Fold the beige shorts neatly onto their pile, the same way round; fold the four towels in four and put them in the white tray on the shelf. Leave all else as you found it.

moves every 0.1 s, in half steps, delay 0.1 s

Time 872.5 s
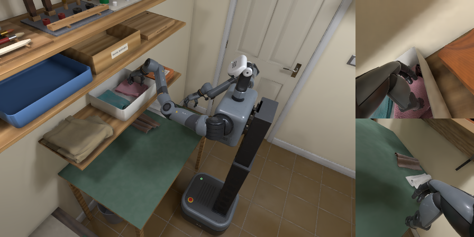C546 R550822601495600500400495503048t517514624i527579625m506579624r485579621e649724595 L444748571493600502594507467050t517486623i527420625m506420624r484420621e504725481

L503526497
L503524497
hold
L500504500
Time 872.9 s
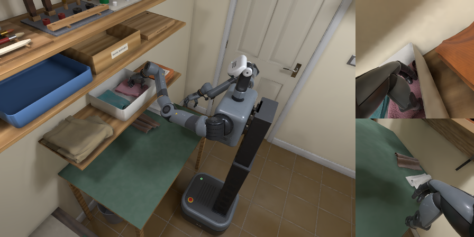C546 R550822601495600500400495503048t517514624i527579625m506579624r485579621e649724595 L444753571494600503594507467050t517486623i527420625m506420624r484420621e504728480

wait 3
L500502500
L500504500
hold
L500504500t500501500
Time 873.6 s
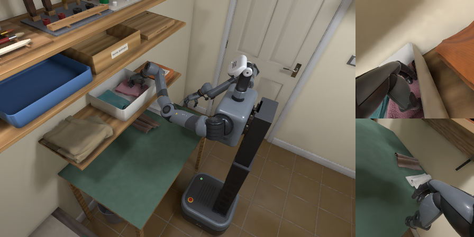C546 R550822601495600500400495503048t517514624i527579625m506579624r485579621e649724595 L444753571494600503594507467050t517486623i527420625m506420624r484420621e505728480

L500504500
hold
L500504500
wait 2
L500504500t500498500i500503500m500503500r500503500
Lt500495500i500505500m500505500r500505500
L500506500
Li500505500m500505500r500505500
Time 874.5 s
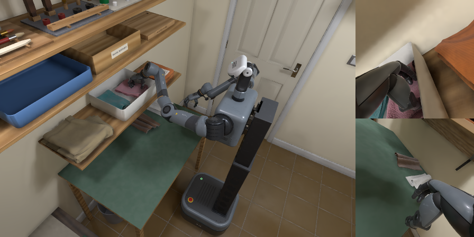C546 R550822601495600500400495503048t517514624i527579625m506579624r485579621e649724595 L444753571494600503594507467045t516484623i526423625m506423624r485423621e505729480

Lt500496500i500505500m500505500r500505500
Li500505500m500505500r500505500
L497506500t501496500i500505500m500505500r500505500
Lt501496500i500505500m500505500r500505500
